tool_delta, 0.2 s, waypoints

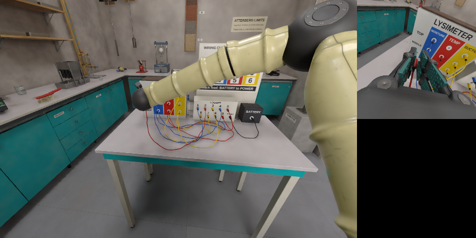R -180 260 701, -20 36 91, 98 0 22, 12. Base. Camera 1318, 0 47 88, 100 0 0

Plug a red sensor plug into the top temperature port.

R520554523478500507495 B500500500
